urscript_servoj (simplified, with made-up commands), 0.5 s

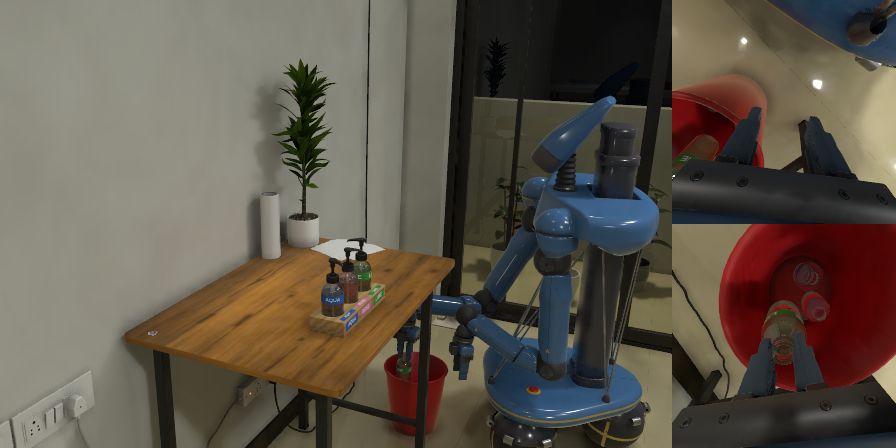R joints -25 25 79 0 -103 -44, 539 1 285, 2 0 -100, -94 35 -1, 23. L joints -25 -11 125 0 -112 44, 334 95 290, 4 -2 -100, -32 95 -3, 50. Torso joints 116. Base. Camera 413 2251 1500, 16 -94 -30, -99 -17 1
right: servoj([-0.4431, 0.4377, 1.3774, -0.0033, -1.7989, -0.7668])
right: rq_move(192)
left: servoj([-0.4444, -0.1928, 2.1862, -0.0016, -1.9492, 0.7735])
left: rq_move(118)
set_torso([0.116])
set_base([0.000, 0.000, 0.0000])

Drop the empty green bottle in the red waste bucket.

right: servoj([-0.4410, 0.4615, 1.0013, -0.0008, -1.4597, -0.7667])
right: rq_move(255)
left: servoj([-0.4439, -0.1921, 2.1852, -0.0012, -1.9496, 0.7735])
set_base([0.000, 0.000, -0.0002])
